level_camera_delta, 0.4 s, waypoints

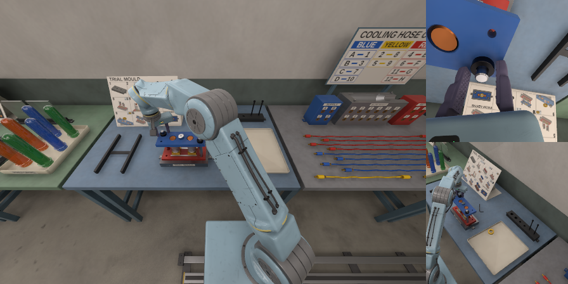R -250 452 475, -1 100 -1, -87 -1 -50, 38. Base. Head 0 47. Camera 618, 0 73 68, 100 0 0

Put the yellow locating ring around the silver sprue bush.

R525448505499498499521 B500500500 E499500
